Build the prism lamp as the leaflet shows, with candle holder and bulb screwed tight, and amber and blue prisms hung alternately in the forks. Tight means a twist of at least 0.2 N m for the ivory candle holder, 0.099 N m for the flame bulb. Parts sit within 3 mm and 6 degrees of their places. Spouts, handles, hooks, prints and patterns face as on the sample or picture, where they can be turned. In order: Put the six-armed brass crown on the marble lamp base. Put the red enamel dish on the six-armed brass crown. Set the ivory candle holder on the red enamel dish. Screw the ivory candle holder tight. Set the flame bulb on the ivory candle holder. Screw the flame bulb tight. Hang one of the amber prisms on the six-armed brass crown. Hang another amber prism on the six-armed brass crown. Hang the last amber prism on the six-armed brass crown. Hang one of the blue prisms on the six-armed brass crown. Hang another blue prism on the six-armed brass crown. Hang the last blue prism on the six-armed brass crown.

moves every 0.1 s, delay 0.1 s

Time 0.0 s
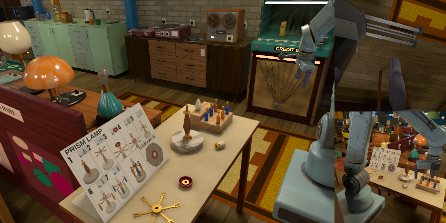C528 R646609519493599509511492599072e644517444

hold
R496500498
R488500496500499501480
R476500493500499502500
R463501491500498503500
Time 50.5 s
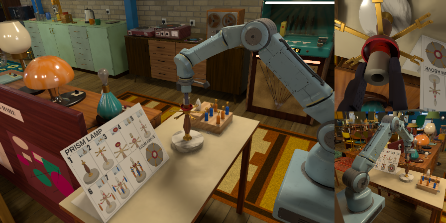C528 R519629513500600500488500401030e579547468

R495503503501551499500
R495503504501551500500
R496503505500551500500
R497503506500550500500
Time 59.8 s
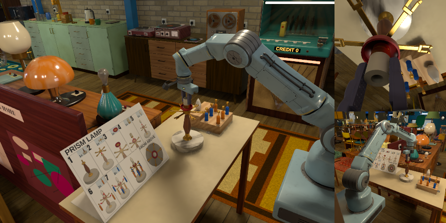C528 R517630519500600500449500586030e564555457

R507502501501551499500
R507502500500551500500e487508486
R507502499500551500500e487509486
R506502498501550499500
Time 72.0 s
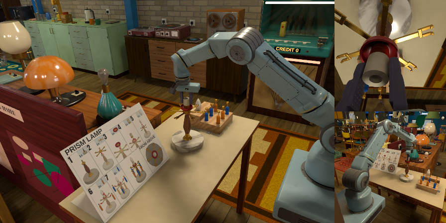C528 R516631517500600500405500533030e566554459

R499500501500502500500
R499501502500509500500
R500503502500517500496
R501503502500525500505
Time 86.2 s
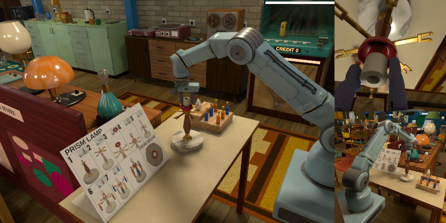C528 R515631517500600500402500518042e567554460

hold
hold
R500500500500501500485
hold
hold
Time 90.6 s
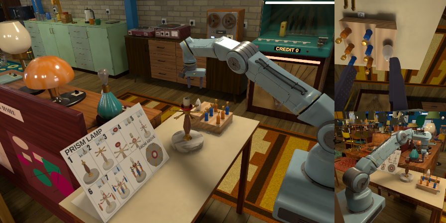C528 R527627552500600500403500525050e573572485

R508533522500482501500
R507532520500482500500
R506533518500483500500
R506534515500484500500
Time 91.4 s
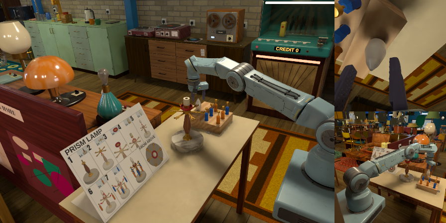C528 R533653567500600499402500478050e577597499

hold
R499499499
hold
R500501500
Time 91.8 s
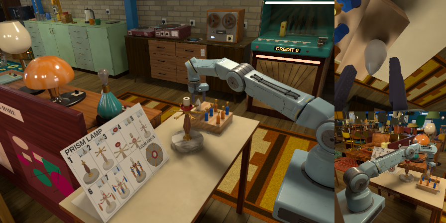C528 R533655567500600500403500477050e577596499

R500505499
R501510499
R501514498
R502516499
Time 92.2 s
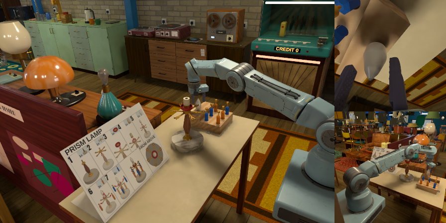C528 R533657567500600500403500478050e577596498

R502514499
R502510500
R501506500
hold
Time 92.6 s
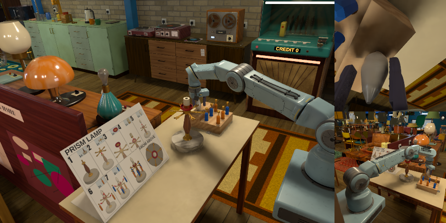C528 R534663566500600500403500478050e576597498

hold
hold
R500500500500500500482
hold
hold
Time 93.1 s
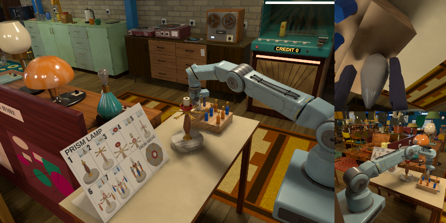C528 R534663566500600500403500478049e576597498

hold
hold
hold
R500498501
R500495501
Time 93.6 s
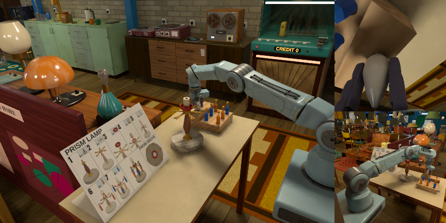C528 R534663566500600500403500478033e576597498

R500488499500498500500
R500478497500496500500
R498467492500492500500
R496461487499488500500
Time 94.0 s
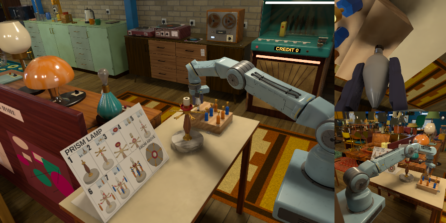C528 R534656565500600500404500473033e577593498

R495457481499485500500
R493457477500483500500
R492456473500482500500
R492458471500482500500
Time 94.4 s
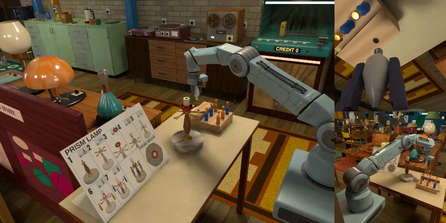C528 R531637557500600500413500451033e577577491

R492461470500483500500
R490461466500483500500
R490464464499483500500
R489468462499482500500
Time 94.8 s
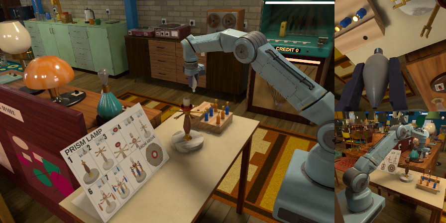C528 R527620542500600500429500430033e578560481

R488473460500482500500
R487478456500482500500
R488488457500483500500
R489499461500485500500
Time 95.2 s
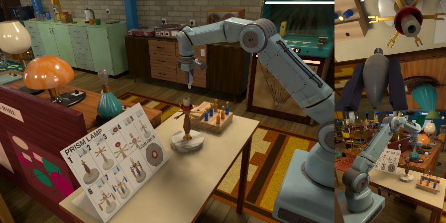C528 R521609524500600500451500413033e579548469

R491506469500488500500
R495509481500492500500
R498508491499495500500
R499504497
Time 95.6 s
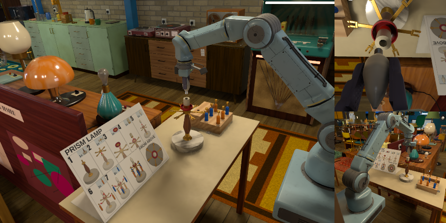C528 R518611513500600500465500406033e580543462

hold
hold
hold
R500501500499501500500
R500503500498500501500
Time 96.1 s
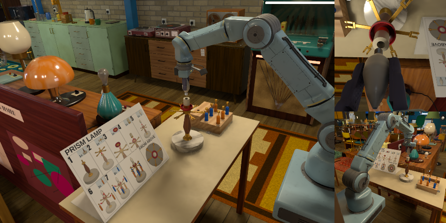C528 R518612512500600499466499406033e580543462

R501504500497500501500
R501505499497500502500
R500507499497500502500
R500507500
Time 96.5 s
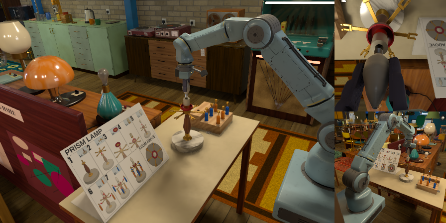C528 R518614512498600496466495406033e580544464

R500507500
R500506500
R500506500
R500505500
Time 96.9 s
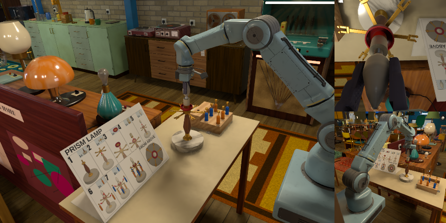C528 R518617512497600494466494406033e580544465

R500503500
R500502501
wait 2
R498502501500513500500
R496502502500528499500
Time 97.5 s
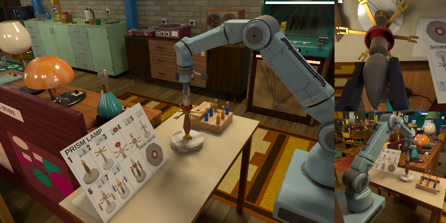C528 R518618512497600494466494406033e580545465

R495502504500540499500
R495502505501548500500
R496502506501551500500
R497502507500552499500e485505488
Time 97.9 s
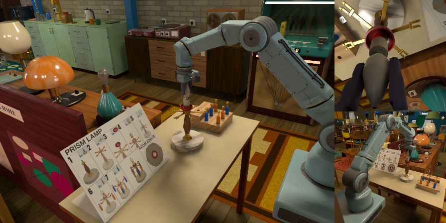C528 R516618513494600497422494438033e577545462

R498502508500552499500
R500502508501553500500
R501502508501552500500
R503502508500553500500
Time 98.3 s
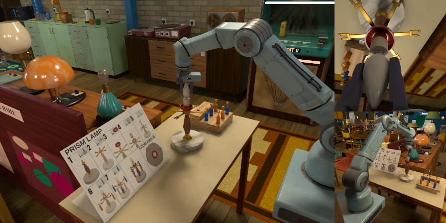C528 R515618516494600502401493511033e571547457

R504502507500552500500
R505502506500552499500
R506502505500552499500
R507502503501553500500
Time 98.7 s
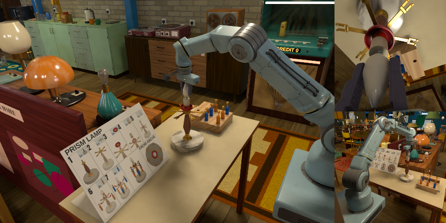C528 R517618519497600505438494578033e566550453

R508502502501553500500
R508502501500552500500
R508502499500552500500
R507502497501552500500
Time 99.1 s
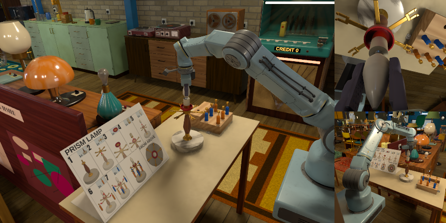C528 R520618520501600506511494599033e560554449

R507502496501551499500
R506502495500550499500
R504502495500543500500
R503502496501534500500
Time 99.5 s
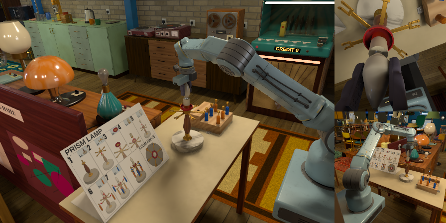C528 R523618519505600503577494564033e555559445

R501502498501519500500
hold
hold
R500501500500500499512
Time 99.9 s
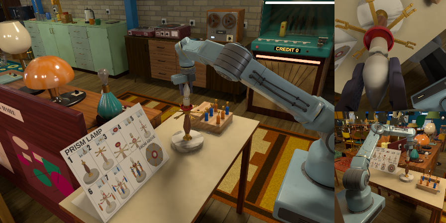C528 R523619518506600502593494536033e553562443

hold
hold
hold
hold
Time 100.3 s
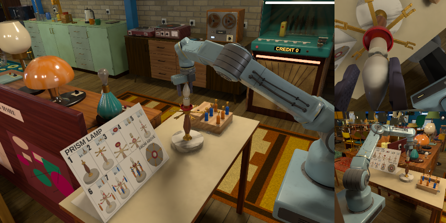C528 R523619518506600502593493536045e553562443

R501500500
R503500501500498500500
R502500503500488501500
R499500504499476501500
R497500505499464500500
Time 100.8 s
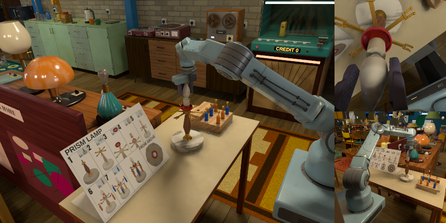C528 R524619518506600502590494543045e554561443

R495500505499455500500
R494499505499452501500
R493500504499452501500
R492500502499452501500
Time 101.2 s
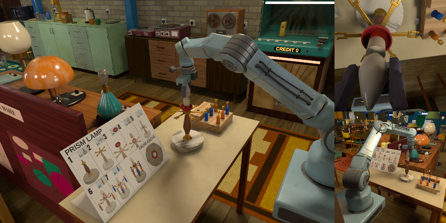C528 R522619521503600504539495592045e558556447

R492500501499452500500
R492500499499452500500
R492500498499452500500
R493499496499452500500
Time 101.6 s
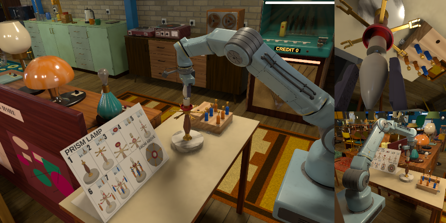C528 R518619521499600504467496594045e563553452

R493500496499452500500
R494500494499452500500
R495500493499452499500
R497500492499452499500e506497505
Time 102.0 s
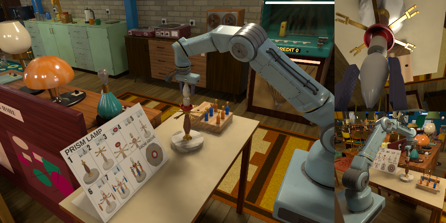C528 R515619519497600502412497548045e568550456

R498500492499452499500
R500499492500451500500
R501499493500452500500
R502500492500452499500
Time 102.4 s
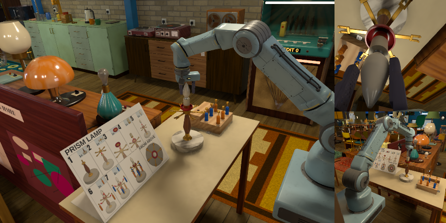C528 R515618516498600500401498485045e571548459

R503500492500452499500
R506500494500452500500
R507500495500452500500
R507500496500452500500
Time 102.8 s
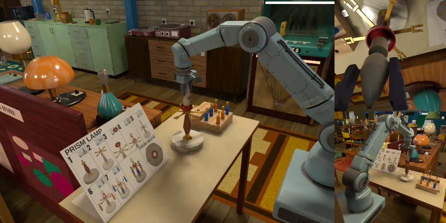C528 R517618512499600499444499417045e576545461

R507500497500453500500
R507500499500460500500
R505499501500469500500
R502499502500483500500
